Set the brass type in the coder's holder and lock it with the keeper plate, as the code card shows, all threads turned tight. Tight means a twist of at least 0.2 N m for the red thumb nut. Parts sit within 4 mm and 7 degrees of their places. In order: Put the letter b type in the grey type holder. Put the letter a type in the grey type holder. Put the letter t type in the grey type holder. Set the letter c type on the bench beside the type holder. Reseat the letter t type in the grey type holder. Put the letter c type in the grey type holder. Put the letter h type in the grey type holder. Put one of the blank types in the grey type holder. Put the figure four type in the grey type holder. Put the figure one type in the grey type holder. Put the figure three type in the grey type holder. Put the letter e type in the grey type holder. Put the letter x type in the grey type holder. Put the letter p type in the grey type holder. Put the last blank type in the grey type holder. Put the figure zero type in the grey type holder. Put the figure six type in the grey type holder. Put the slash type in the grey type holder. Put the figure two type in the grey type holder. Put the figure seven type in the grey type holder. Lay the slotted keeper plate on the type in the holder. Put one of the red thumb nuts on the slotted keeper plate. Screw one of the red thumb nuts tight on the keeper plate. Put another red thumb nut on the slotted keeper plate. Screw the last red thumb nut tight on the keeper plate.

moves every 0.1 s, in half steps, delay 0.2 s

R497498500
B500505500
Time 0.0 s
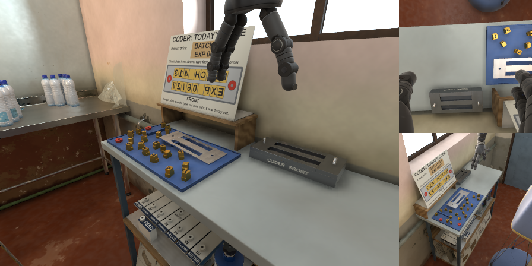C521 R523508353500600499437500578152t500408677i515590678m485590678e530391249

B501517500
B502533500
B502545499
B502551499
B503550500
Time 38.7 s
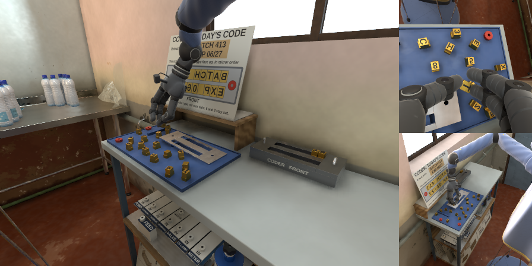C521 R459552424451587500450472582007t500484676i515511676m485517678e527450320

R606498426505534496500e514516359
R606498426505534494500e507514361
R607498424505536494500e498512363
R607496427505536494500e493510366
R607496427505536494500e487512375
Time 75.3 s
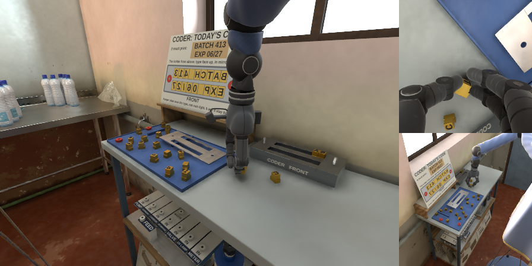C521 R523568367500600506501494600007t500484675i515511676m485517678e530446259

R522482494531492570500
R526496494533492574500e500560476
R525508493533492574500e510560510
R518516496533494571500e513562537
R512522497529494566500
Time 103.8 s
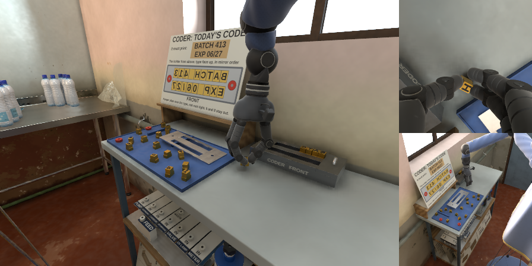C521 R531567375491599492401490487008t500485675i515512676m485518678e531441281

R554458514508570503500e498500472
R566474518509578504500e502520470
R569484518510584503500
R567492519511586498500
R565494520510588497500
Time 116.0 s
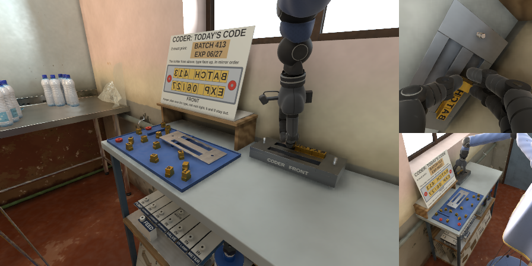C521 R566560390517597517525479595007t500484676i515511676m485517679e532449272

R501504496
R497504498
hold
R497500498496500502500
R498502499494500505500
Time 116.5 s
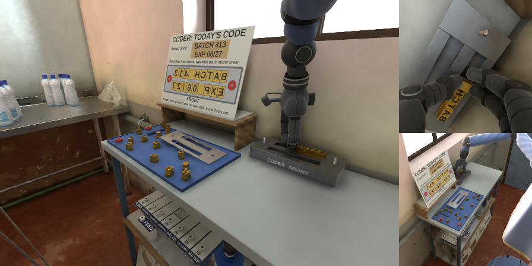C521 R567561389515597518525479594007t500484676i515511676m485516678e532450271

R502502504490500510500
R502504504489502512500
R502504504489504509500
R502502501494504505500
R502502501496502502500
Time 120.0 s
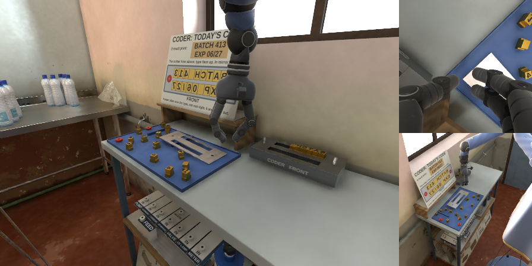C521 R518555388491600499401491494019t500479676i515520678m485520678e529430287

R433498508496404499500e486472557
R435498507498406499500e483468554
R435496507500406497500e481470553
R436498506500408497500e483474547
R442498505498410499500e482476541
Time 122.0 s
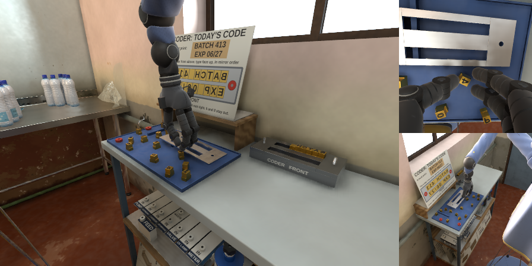C521 R483562392512599499571491430019t500479676i515520678m485520678e519414317

R498524499
R499518502e514536498
R497512500e516538492
R497510498t500504500i500496500m500496500e515536489
Rm500495500e509524494
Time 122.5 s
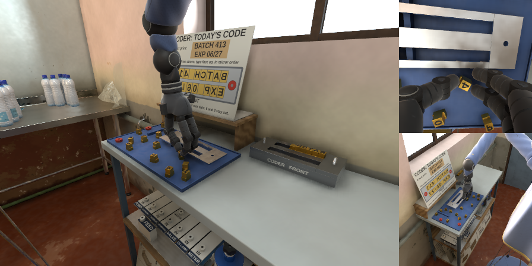C521 R483567392511599498571491430019t500479676i515520678m485520678e520419318

Rt500504500i500495500m500495500
Rt500499500i500501500m500499500
Rt500503499i500499500m500497499
Rt500506497i500497498m500495497
R499494502t500509497i500494498m500494497
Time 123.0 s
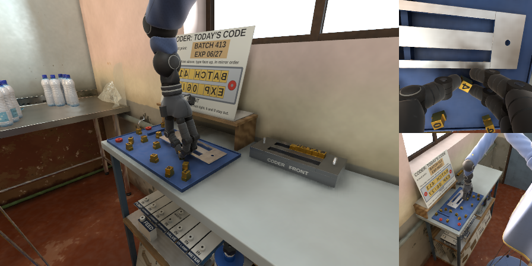C521 R483568392511599498571491430013t500481677i515516678m485517679e522423317

R497474500t500507497
R499450494m500492498
R505434469t500505498
R515434449500504500500m500491497e501460424
R535454459500520500500i500499500e502474432
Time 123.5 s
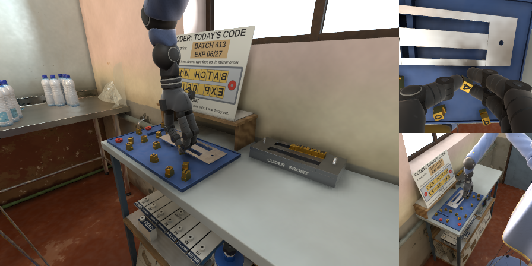C521 R483561391511599498571491430007t500484675i515511676m485517678e522420315

R556478484497538500500
R565492503496552502500
R561494508496562502500
R558494505496570502500
R558494505496574502500e508518496
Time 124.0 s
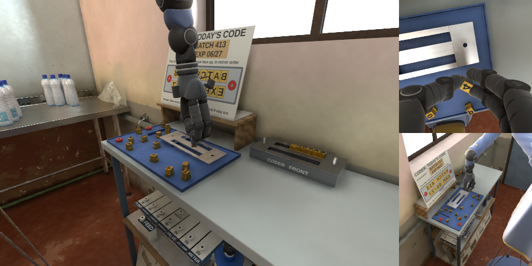C521 R494553384510599495552491415007t500484675i515510676m485517678e523415301

R558496505496578502500e509520494
R557496507498582503500e510526490
R559496508498586503500e513536485
R559496508499588504500e514536481
R559498508500590503500e514538473
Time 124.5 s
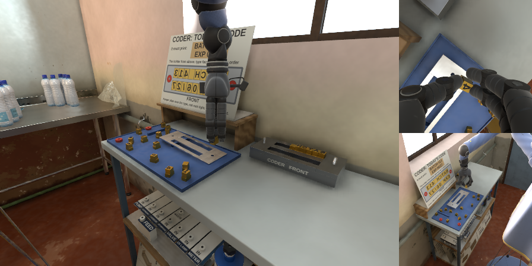C521 R510553386500599488485488402007t500484675i515510676m485517678e525420299

R557496507500594503500e515540466
R557496507502596504500e515546462
R558496505502596504500e513542458
R558496505505596504500e512544452
R555496506505596504500e511542451
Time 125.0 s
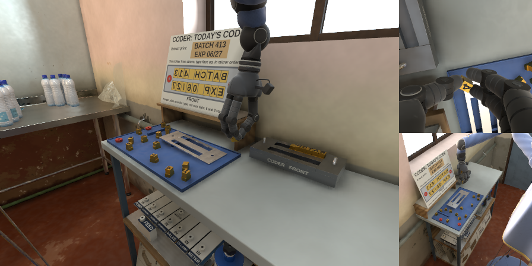C521 R528553388486599495412485454007t500484675i515510676m485517678e529430291

R555496506506596502500e509542450
R555498506504596501500e508542449
R554496504506594499500e506540455
R552496506506592499500e504534461
R547496507506590499500e503532465
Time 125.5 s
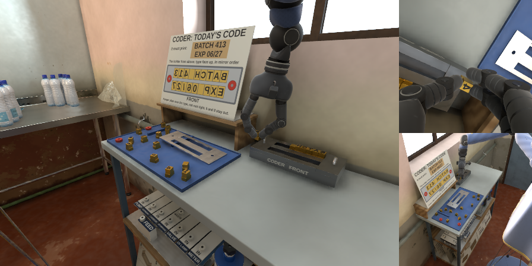C521 R543553390487599511409483539007t500484675i515510676m485517678e531440278

R542496506506586499500e503530472
R540496507505584496500e502524477
R537498507505580496500e502520494
R531500505505574496500t500505499m500490497e502516501
R528502506504570495500
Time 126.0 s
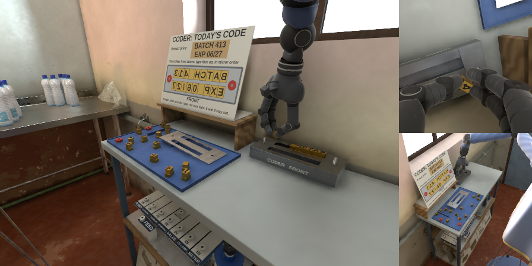C521 R557553392501598520464481592007t500484675i515510676m485517678e532447271

R521506505502566497500
R514514505502558497500
R506522502500538497500t500507497i500499499m500490496
R500522500500518497500
R497512500
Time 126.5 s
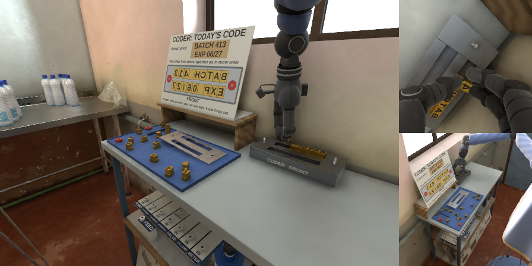C521 R563556393514597518517480596007t500484676i515510676m485516678e532451273

hold
hold
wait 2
R501500496502502501500
R503502492
R502504494502502501500
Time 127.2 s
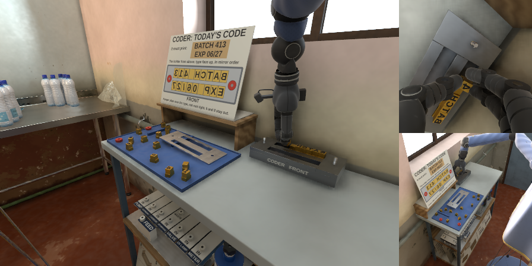C521 R564559393517597517525479595006t500484676i515509675m485516678e533452274

R498504499
R496502499
R496500499
R497500500496500505500e501498516
R500500500491500509500e501490536
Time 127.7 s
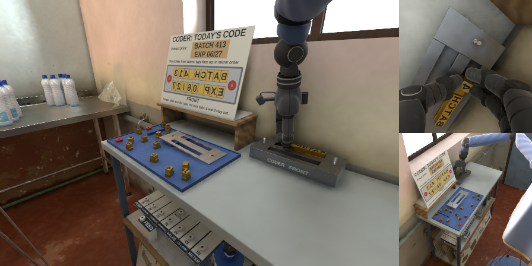C521 R564561392516597518526479594006t500484676i515509675m485516678e533454273

R502502504487500511500
R502504504489502512500e501490550
R500502503491504509500e499484539
R502500501495504504500e498484526
R500500500t500505499i500500501m500488496
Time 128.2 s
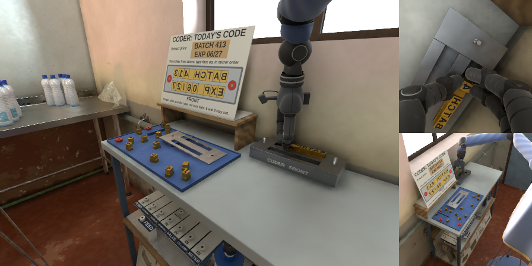C521 R565562392508599511528487595006t500485675i515509675m485517678e533451280

hold
hold
Rt500502499m500494498
Rt500500499i500500499m500500499
Rt500498500i500502500m500502500
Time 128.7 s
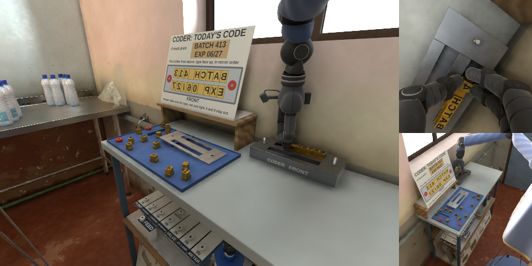C521 R565562392507599509529490595006t500485676i515509676m485517679e532448283

Rt500497500i500503500m500503500
R500500500i500504500
hold
Rt500496501m500502499
hold
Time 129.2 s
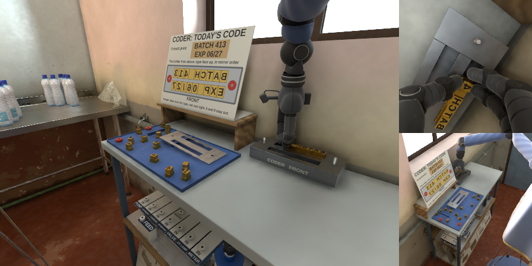C521 R565562392507599509529489595009t500484675i515512676m485519679e533448283

R500486500t500495501m500503499
R497464500t500495502m500504500
R473454493499500502500t500498501e495464494
R435462477499496504500t500501500m500505501e492452477
R400476464499494504500i500502501m500501500e493470458
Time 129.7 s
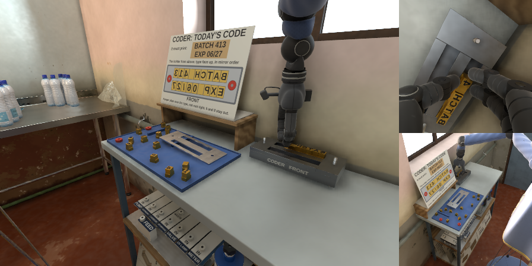C521 R565558392507599509530489595014t500479676i515513675m485519678e532447282

R382490454499494504500t500500501i500504502m500499500e496494448
R378498453501494506500t500499501i500505502m500498500e497506443
R377500455501492506500i500505502e497508446
R375498454500492507500e496508450
R375498454500492507500e496508455
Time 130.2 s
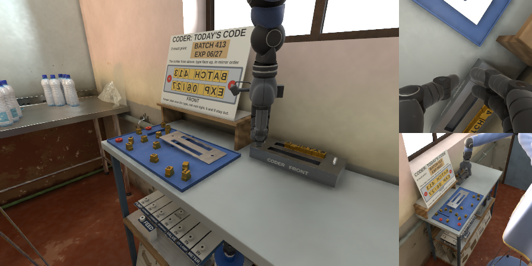C521 R538555381504599510525490596017t500479677i515517677m485521678e531440270

R375498454500492507500e495510462
R377498455500492507500t500499500e496508465
R380498457500492507500e497508470
R388498460500492507500e498508476
R404504465500492507500e499514482
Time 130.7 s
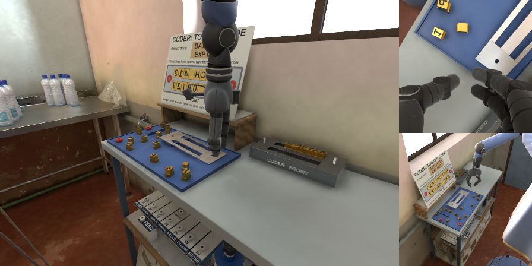C521 R506555369499599510518490598018t500479677i515519678m485520678e530441260

R424516472499492504500e501518488
R447528481499494504500e503522492
R471532492499496504500
R490524497
R496510499
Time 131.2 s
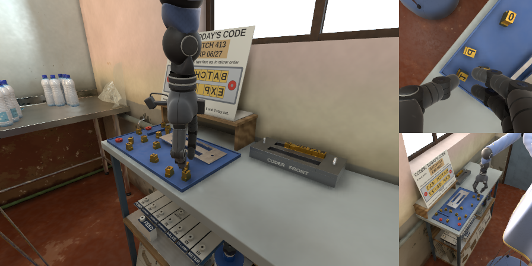C521 R486559361495599510513491599019t500479677i515519678m485520678e530443257

R497500500
hold
hold
R499508502500498500500
R499520502
R500524500
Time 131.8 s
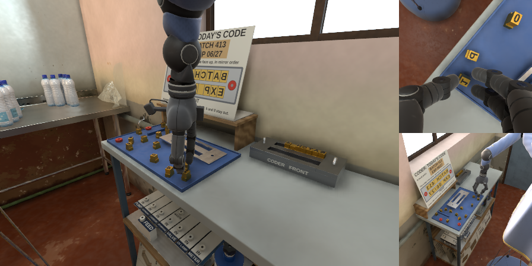C521 R486562361494599510512491599019t500479677i515519678m485520678e530446258

R500518500
R497512500
R494508501t500504500i500496500m500495500
Rt500505500i500495500
R497500500t500505500i500495500m500494500
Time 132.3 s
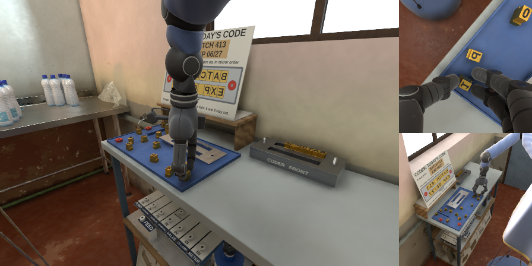C521 R486567361494599510511491599019t500479677i515519678m485520678e531449258

Rt500501499i500499499m500498499
Rt500504498i500498499m500496498
Rt500507497i500496498m500494497
R497494500t500508497i500495498m500493497
R497472500
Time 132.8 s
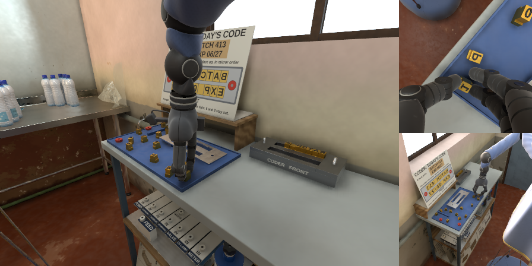C521 R486568361494599510511491599011t500482676i515514677m485517678e531450259

R502448501i500497499m500492497e493472485
R523432512501502498500e491460486
R553430526502504497500
R584450541502504494500m500491497
R605476549503506492500e500494510
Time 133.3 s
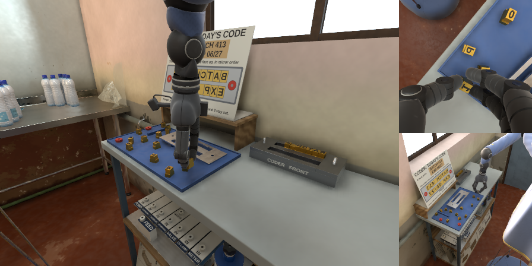C521 R490557363495599511512490599007t500484676i515509676m485517678e530444257

R616492555504508491500e502498521
R616496555503508490500e505500524
R616496555504508488500e505500531
R616496555504508488500e505502534
R616496555504508488500e506502536
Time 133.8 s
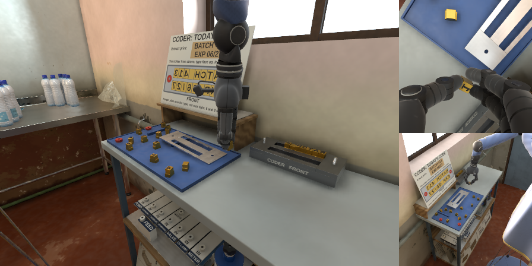C521 R519553376501599513517487598006t500484676i515509675m485517678e530441261

R614496553504508488500e506506539
R608496552504508488500e506510539
R598500546504508488500e505508541
R581506539504506488500e504510535
R562514530504506491500e503512530
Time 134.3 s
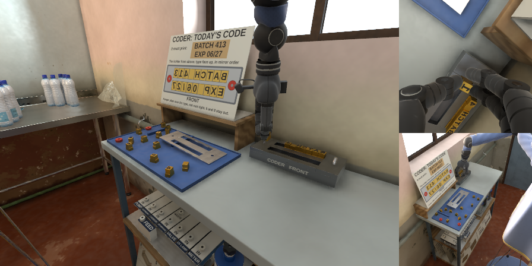C521 R549553391510598516523483596006t500484676i515509675m485517678e531441272

R534524517503504492500e504520518
R513526507
R498518499
R496506499
hold
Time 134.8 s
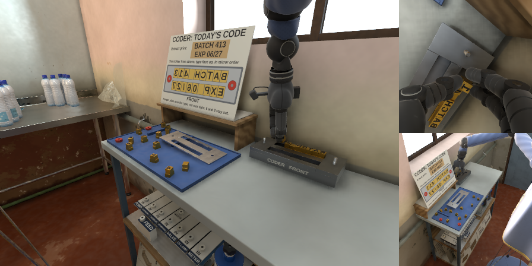C521 R561559396515597517525480595006t500484676i515509675m485517678e532443278

hold
R501500496
R505502494
R505504494
R500504497
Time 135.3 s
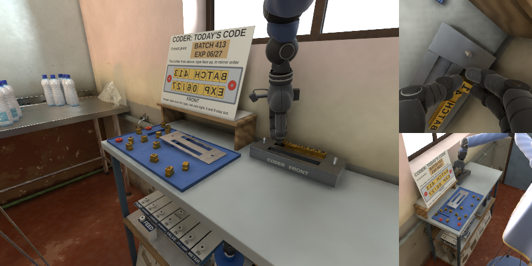C521 R561559396516597517525479595006t500484676i515509675m485517678e532444278

R497504498
R494500498
R497500498495500504500
R500500500491502509500
R502504504487502511500
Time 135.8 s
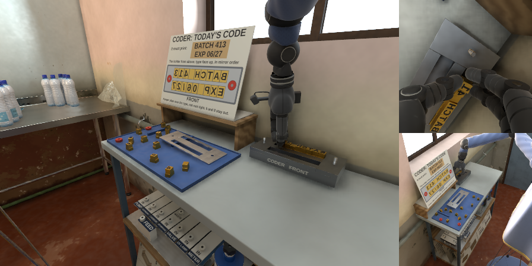C521 R561561395516597517525479595006t500484676i515509675m485517678e532445277

R502504504487502511500
R500502503491502509500
R502500501494504505500
R500500500
hold
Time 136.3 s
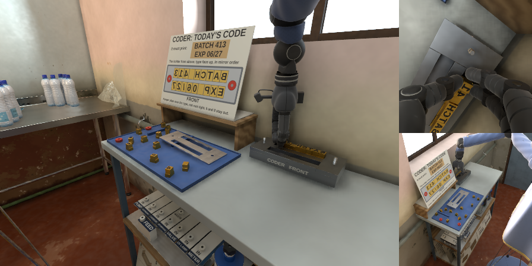C521 R562562395508599509527490596006t500485675i515509675m485517678e532445286

hold
Rt500503499m500495498
Rt500501500m500500501
R500500500499500502500t500498500i500502500m500502500
Rt500497500i500503500m500503500
Rt500496500i500504500m500502499
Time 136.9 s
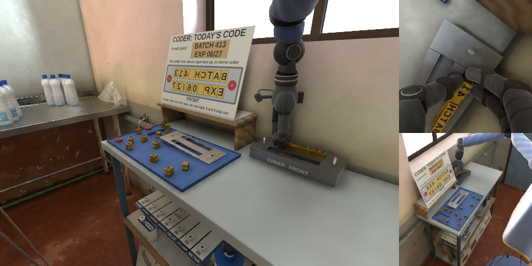C521 R562562395508599508528491595006t500485675i515509675m485518679e532445287

hold
Rm500503499
Rt500497501
R497488500t500496501m500504500
R496466499t500496502m500505500e496482505
